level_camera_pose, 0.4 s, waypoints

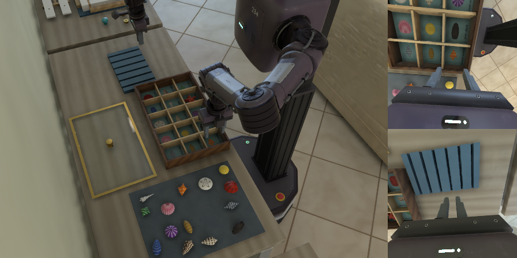R -228 1066 1330, 0 100 0, -37 0 93, 16. L 78 1095 852, -1 100 0, 93 0 36, 52. Base. Camera 1198, 0 79 62, 100 0 0
R443767583500600500463500593016 L519774463499600500593500536052 B500500500

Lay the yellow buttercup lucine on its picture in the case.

R443766583 L528777441500600500593500536052
